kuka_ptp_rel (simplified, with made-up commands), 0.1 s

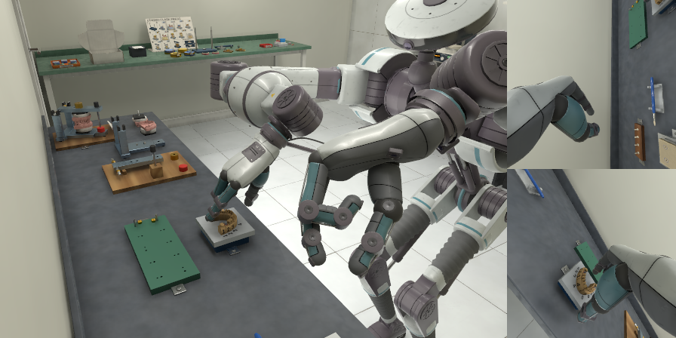R joints 130 29 -86 117 48 -98 62, 734 2 74, 18 -34 -92, 96 26 10, 62, tips 21 2 156, 21 115 156, 9 54 92. L joints 145 72 -85 110 67 -61 -14, 807 422 263, 54 46 -70, -71 70 -8, 10, tips 21 -36 153, 23 -80 155, 9 -55 93. Torso joints 270. Base. Camera 1046 670 527, -43 -79 -44, -88 48 0

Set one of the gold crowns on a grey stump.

R: GRIP(83.3)
R: SET_thumb({thumb_x -0.4, thumb_y -2.0, thumb_z -0.8})
L: GRIP(10.1)
